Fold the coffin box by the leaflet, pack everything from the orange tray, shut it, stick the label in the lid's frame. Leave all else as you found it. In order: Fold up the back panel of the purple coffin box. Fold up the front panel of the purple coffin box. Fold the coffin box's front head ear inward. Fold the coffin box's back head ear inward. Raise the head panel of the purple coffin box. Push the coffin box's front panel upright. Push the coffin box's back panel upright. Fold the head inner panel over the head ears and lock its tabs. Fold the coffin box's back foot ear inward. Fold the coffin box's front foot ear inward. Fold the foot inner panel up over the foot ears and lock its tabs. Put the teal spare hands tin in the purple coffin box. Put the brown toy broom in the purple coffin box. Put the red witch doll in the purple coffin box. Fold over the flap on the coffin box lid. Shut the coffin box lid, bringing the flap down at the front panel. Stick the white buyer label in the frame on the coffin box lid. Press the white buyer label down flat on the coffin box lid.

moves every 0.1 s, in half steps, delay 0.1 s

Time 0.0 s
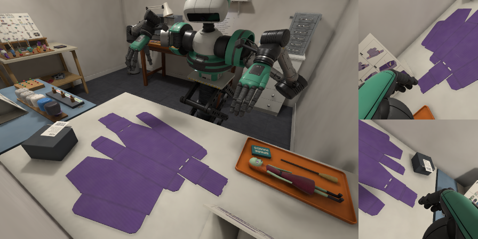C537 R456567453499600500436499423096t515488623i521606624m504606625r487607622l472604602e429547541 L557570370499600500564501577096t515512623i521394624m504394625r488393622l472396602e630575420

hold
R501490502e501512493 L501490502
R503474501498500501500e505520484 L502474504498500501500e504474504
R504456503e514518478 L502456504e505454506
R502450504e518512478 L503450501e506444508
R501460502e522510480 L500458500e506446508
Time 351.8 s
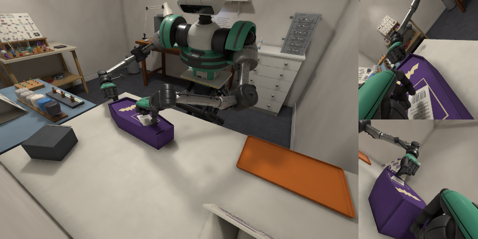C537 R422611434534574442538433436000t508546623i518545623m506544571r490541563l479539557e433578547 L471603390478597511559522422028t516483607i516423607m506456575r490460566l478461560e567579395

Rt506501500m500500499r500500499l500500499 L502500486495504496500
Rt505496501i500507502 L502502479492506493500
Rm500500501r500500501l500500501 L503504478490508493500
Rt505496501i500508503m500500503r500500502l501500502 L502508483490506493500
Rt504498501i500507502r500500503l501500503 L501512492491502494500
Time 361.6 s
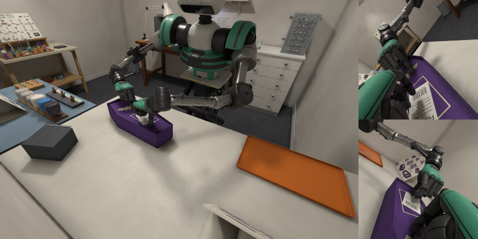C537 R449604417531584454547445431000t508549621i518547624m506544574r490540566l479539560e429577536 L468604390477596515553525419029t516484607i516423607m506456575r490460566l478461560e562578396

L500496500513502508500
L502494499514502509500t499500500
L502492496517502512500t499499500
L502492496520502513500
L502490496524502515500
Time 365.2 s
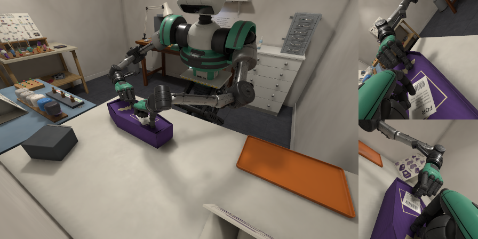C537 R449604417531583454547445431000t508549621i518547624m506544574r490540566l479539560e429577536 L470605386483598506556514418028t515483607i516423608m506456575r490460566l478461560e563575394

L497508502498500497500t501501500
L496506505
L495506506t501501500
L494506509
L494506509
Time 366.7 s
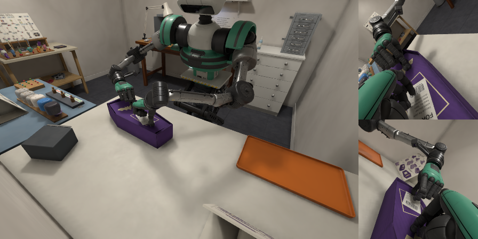C537 R449604417531583454547445431000t508550621i518546624m506544572r490540563l479539557e429578536 L468605389484599504555513418028t516483607i516423607m506456575r490460566l478461560e562576395

Rm500500497r500501498l500501498 L503496490494500495500
L506498485491498494500
Rr500501499 L508504487491500494500
Rl500500499 L504508492495500496500
Rm500499499 L502510496
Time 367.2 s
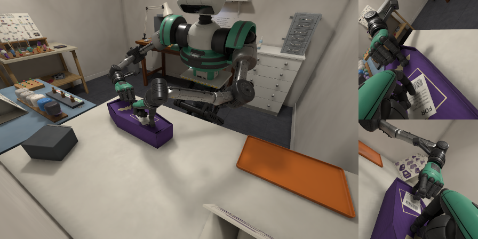C537 R449604417531583454547445431000t508550621i518546624m506544569r490541561l479540555e429578536 L470605386488599498556505418029t516484607i516423607m506456575r490460566l478461560e562574394

Rr499500499 L499510498
L498508501
L497508502
L495508504
L495508506502500499500
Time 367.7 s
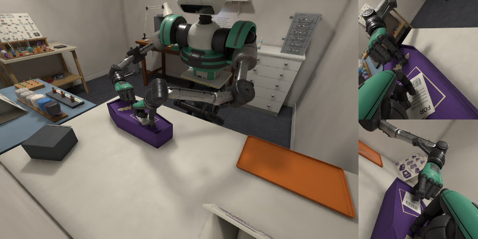C537 R449604417531583454547445431000t508550621i518546624m506544569r490541561l478540555e429577536 L470605387488599497557505418029t516484607i516423607m506456575r490460566l478461560e562575394

L493508508
L494508509
L495508506
hold
L497508502
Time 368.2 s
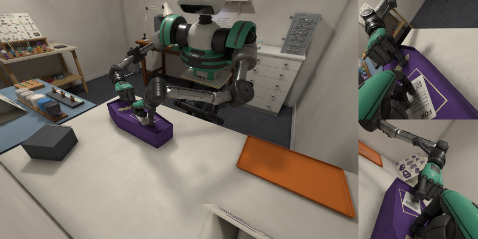C537 R449604417531583454547445431000t508550621i518546624m506544569r490541561l478540555e429578536 L469605388489599497557504418029t516484607i516423607m506456575r490460566l478461560e561575394

Lt499500500
hold
hold
L495508504t500499500
L494508505
L493508508
L493508510
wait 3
L495506506508502504500t500497499
L495506506512502506500
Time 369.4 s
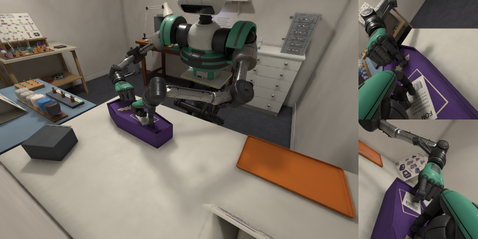C537 R449604416531584454547445431000t508550621i518545624m506544569r490541561l478540555e429578536 L469605388489599497557504418030t516485607i516423607m506456575r490460566l478461560e561575394

L495504506514502509500
L495502506516502511500t499496499
L495502506517504510500
L495502506517504510500t499496498
L498500501513502508500
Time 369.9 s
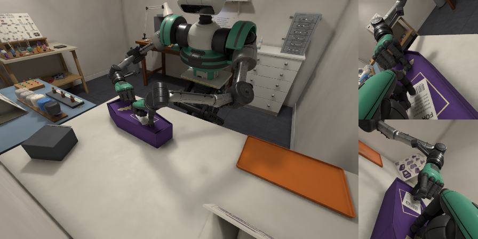C537 R449604416531583454547445431000t508550621i518546624m506544569r490541561l478540555e429578536 L468604389481598509555518418027t515482606i516423608m506456575r490460566l478461560e562577395

L500498500512502509500
L502496499510502507500t501501500
L500496500510502507500
L500496497512500506500t501502501
L500494497513500508500
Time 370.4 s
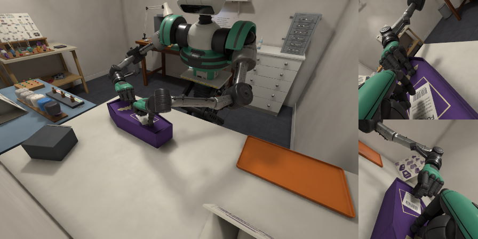C537 R449604416531583454547445431000t508550621i518546624m506544569r490541561l478540555e429578536 L468603390474595519552530420027t516482606i516423607m506456575r490460566l478461560e562579396

L502494496516502511500t500502501
L502492496517502512500
L501492494521502514500t500502500
L502490493524504515500
L504490495526504515500
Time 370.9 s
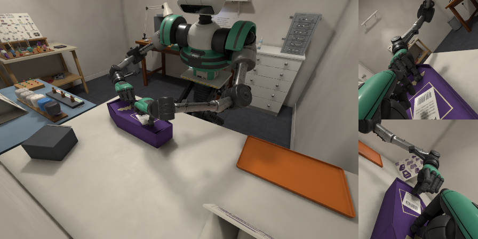C537 R449604416531583454547445431000t508550621i518546624m506544569r490541561l478540555e429578536 L468600389465587534546547425029t516484607i516423607m506456575r490460566l478461560e561581398

L502492496525504517500
L500496497516502511500
hold
hold
R502506499 L500494500500492497500t500503502i499497503e516500495
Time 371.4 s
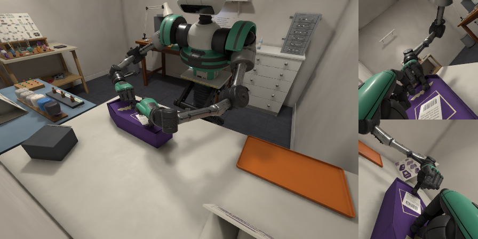C537 R449604416531583454547445431000t508550621i518546624m506544569r490541561l478540555e429578536 L469598389459580543541559430029t516484607i516423608m506456575r490460566l478461560e560582399

R502502499r500500501l501500501 L500486500501482494500t499505504i499495504
R502500499m500500501 L500488497500472490500t499505505i499496504
R502496499t507493503i499505502r500500502l500500502 L502496499500466487500t499502503
R500494500m500500503r500499503l500499502 L503500498499462486500t500499501
R500492500m500500503r500499503l500499503 L503502498499462486500
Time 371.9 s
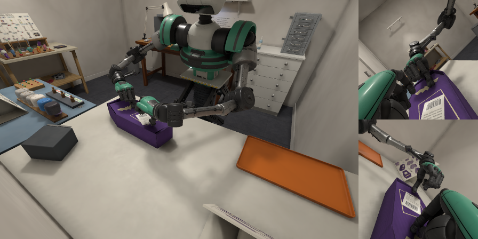C537 R449604416531584455547445431000t508547622i518546624m506544570r490541563l478540557e429577536 L469597389458584534561554442036t515489612i515418612m506456575r490460566l478461560e571585399

R500490500m500500503 L500504497498462487500
R502488499m500500502r500500502e494490499 L502504499498462487500
R503490498 L502504499498462484500
R506494495 L502502499498462484500
R508498491m500500501 L500504497499462486500
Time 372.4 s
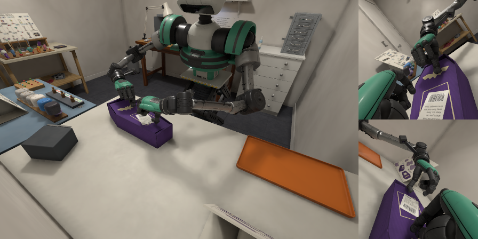C537 R449601416531584455547445431000t508547622i518546624m506544574r490540566l478539559e428576536 L469598387460589520581545463035t515488611i515419612m506456575r490460566l478461560e581586399

R512498489l500500501 L500504497498462487500
R512498489 L500504497498462487500e526488491
R512500489i500505502 L500502500499462486500
R512500489t506495502l501500500 L500502497499462486500
R512500489i500506502 L500502497499462486500
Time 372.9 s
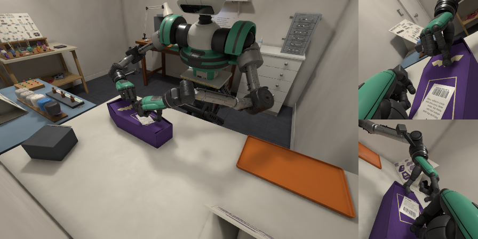C537 R452601413531584455547445431000t508547622i518546624m506544574r490540566l478539560e428577533 L469599386468595506594532494035t515488611i515419612m506456575r490460566l478461560e587584397

R511500492t505496501i500504502 L500504497498462484500
R511500492t505499500i501501501m500500497r500500498l500501498 L499504498498462484500
R512500489r500500497l500500497 L498502497499462486500
R512500489i501502501m500500497 L499502496498460487500
R512500489t504495502i500505502l500500499 L499504496498460484500
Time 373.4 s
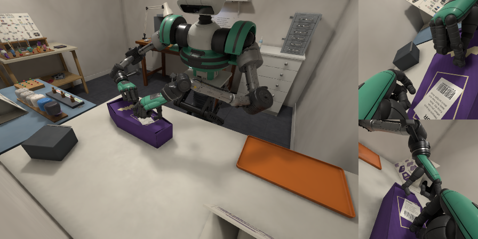C537 R455601411531584455547445431000t509547621i519545624m506544572r490540564l479539557e428578530 L470600385479598497595521523035t515488611i515419612m506456575r490460566l478461560e583584397

R512500489t504496501 L499504498498462484500
R510500490i500505502m500500501r500500501l500500501 L499502498498462484500
R510500490 L500504497498464487500
Rt503498501i501504501 L500502497498476491500
Rt503499501i501503501m500500499r500501499l501501499
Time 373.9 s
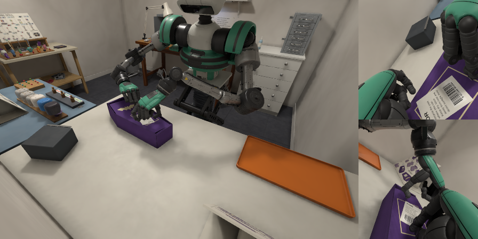C537 R457601408531584455547445431000t509546621i520546624m506544572r490540564l478539558e428579528 L470601384493599491585511552035t515488611i515419612m506456575r490460566l478461560e574585398

Rm500500498r500501498l501501498
Rt503498501m500500497
Ri501503501r500500498
Rl500500499
Rm500500499
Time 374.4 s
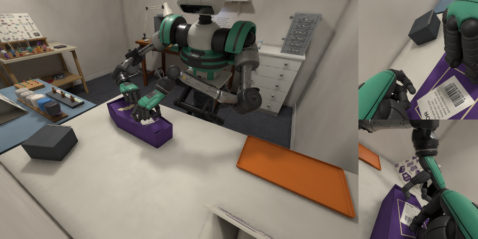C537 R458601408531584455547445431000t509547621i521546624m506544569r490541561l479540555e428579528 L470602384494599491584510553035t515488611i515419612m506456575r490460566l478461560e574585398

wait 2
R501504502 L500506503500502500500
R501510502 L500512503
R500512500 L500516503
R502512499 L501514502
R502510499t502497500r500501499 L501510502
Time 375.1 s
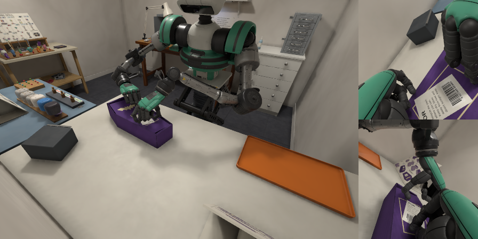C537 R458603408531584455547445431000t509547621i521546624m506544568r490541561l479540555e429580528 L470604384494599491585510552035t515488611i515419612m506456575r490460566l478461560e575586399

R500508500 L500508500
R500508500 L500508500
R500508500t502500501i501496499m500500501r500500501
Rt503500502l500500501 L500508500
Ri499495499m500500502r500499502
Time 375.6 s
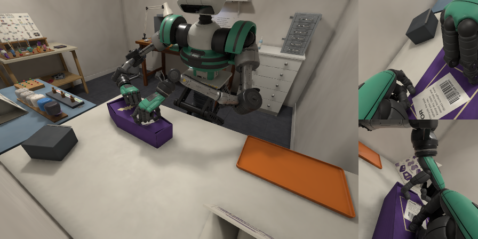C537 R457604408531584454547445431000t510549620i523545624m506544569r490541561l478540555e429580528 L470605385493599490584511552035t515487611i515418612m506456575r490460566l478461560e575586399

Rt504500501
Rt504500501 Li501501500
Ri498495498l501500501 Lt500501500
L500510500
L500512500
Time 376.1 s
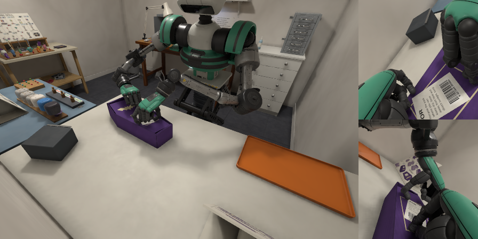C537 R458604408531584455547445431000t510550620i520546624m506544570r490541563l479540557e429580528 L470605385493599490584511553035t515487611i515419611m506456575r490460566l478461560e575586399

Rt505500501 L500514500
Ri499494497 Li500501501
hold
hold
Rt506500501 Lt501495496i501506496
hold
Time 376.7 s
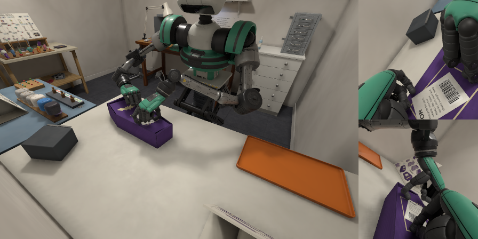C537 R458604408531584455547445431000t509550621i519546624m506544570r490540563l479540557e429580528 L470605385493599490584511553035t515487610i515418611m506456575r490460566l478461560e575586399

L500514500
L499508498t500497501i500503500m500500499l501500499
Lt501488500i502513498m500500497r500500498l501500498
Lt502480497i503520494r500500497l501500497
Lt502477495i503522492m500500497r500500497
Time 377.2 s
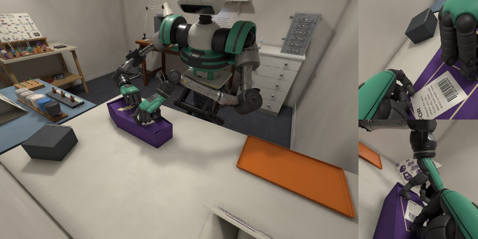C537 R458604408531584454547445431000t509550621i519546624m506544570r490540563l479540557e429580528 L471606385494599491584510553019t515478607i517432606m506456572r490460564l479461558e575587399

Ri500494498 Lt502505499i499493502m500500502r500500502l500500502
Lm500500502r500500502l500500502
Lt500515502
Lt500507500i499493501m500500501r500500501l500500501
Lt499506500i499495501
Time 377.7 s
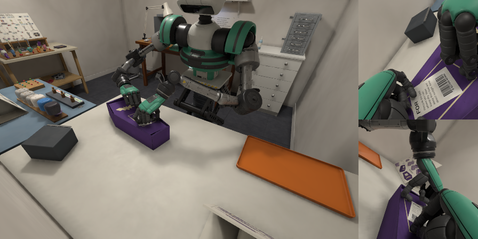C537 R457604408531584454547445431000t508550621i518546624m506544570r490540563l479540557e429580528 L470606385494599491585510552022t517479606i517427607m506456573r490460565l479461559e575587399

R500500500500500500500 L500500500i499495501
Lt499506500
Lt500505500
Lt500504500
hold
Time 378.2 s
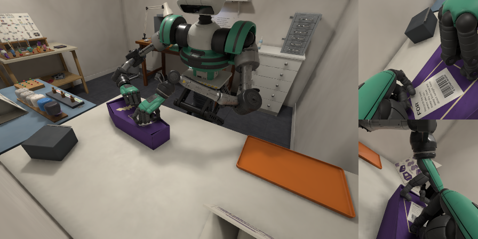C537 R458604408531583454547445431000t508549621i518545624m506544570r490540563l479540557e429580528 L470606384494599491585510552028t516482607i516423607m506456574r490460566l479461560e575587399

hold
R499494498 L500490500i500499501
R497488500 L496478505i500500501
R492486503500502500500t507494503i499506502m500500501r500500501 L486478518498502501500t500501499i500501500
R486488511m500500502r500500502l500499501 L475488533498504501500t500498499i500502499
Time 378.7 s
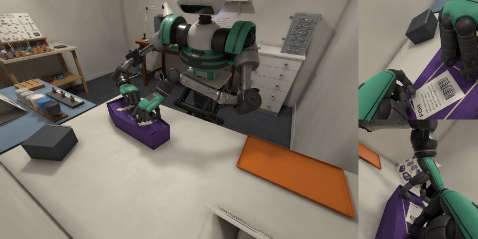C537 R457603408531584454547445431000t508548622i518545624m506544571r490540563l479540557e429579529 L469603386494599491585510552030t516485607i516422608m506456574r490460566l479461560e573586399

R480494513500504500500m500500503r500500502l500499502 L468496541500506500500
R476498515500504500500i499504501r500500502 L467498542500506500500t500498500
R476502515502504499500t507498502i499502501 L468498541500504500500
R478502514t508509497i501490496 L471498539500504500500
R486500508500502500500t508506498i501493497m500500497r500500497l501500497 L480498527
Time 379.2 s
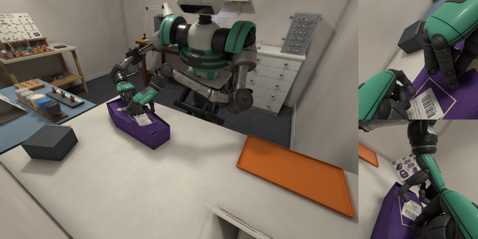C537 R451602411530584454545445429000t508548622i517546624m506544573r490540565l479539559e428578533 L461603396493599491587510548027t516482607i516424607m506456574r490460566l479461560e565587401

R495500504t507494502i500505502
Rt506494502m500500498r500500498l500501499
Ri500507502m500500501r500500501l500500501
Rm500500502r500500502l500500502
Ri500505502m500500503r500500502l500500502 L500500500
Ri500506502r500500502
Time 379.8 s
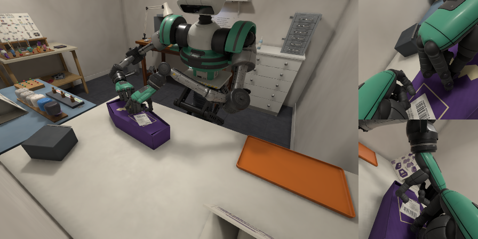C537 R451602412529584454544445429000t508545622i519546624m506544573r490540564l479539558e428578533 L460603397493599491587510548027t516482607i516424607m506456574r490460566l479461560e564587402

Rt505497501l500500501
Rt505498500i501503501
Rt504499500i501501501m500500498r500500498l500500499 Lt500503501i500497501
R500504500m500500497r500500497l500500497 L500504500t499505504i499495505
R500508500i501502501m500500497 L500510500t499505504
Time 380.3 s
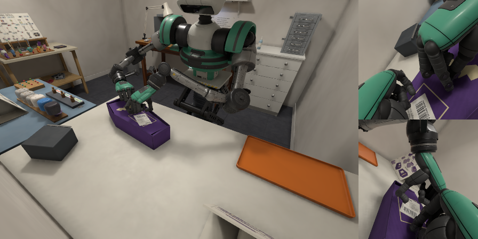C537 R451602412529584454544445429000t509546621i520546624m506544572r490540564l478539558e428578533 L460603397493599491587510548031t516484608i516421609m506456574r490460566l479461560e564587402

R500512500t504498501i501504501m500500497r500501498l500501498 L500514500
R500512500t503498501 L500512500
R500510500m500500499 L500508500
R500510500l501500500 L500508500
R502512499t504509497i502492496 L500508500
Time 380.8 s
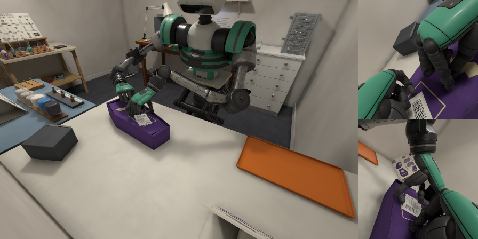C537 R450604412529583453544445429000t509548620i521545624m506544570r491541562l479540556e429579533 L460606397493599491587511548035t515488611i515419612m506456574r490460566l479461560e565588402

R502514499t505509497i502487494m500500499r499500499 L500508500
Rt504503500i498495497
Rt503498502i497500500m500499500
Rt506499502i501498499m500500501r500500501
Ri500497499 Li500501500
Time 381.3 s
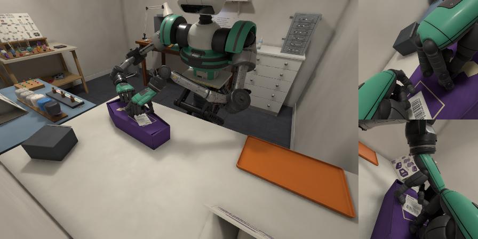C537 R451604412529583453544445429000t510550621i520544623m506544570r490541562l479540556e429579533 L460606397493599491587511548035t515488611i515418612m506456574r490460566l479461560e565588403

Rm500500501l500500501 Lt501500500
Lt501495496i501506496
Rt506500501i499496498 L499510498
Lt501496496
Ri499496498 L499508498t501501500i500499500
L500508500t501499500i500501500
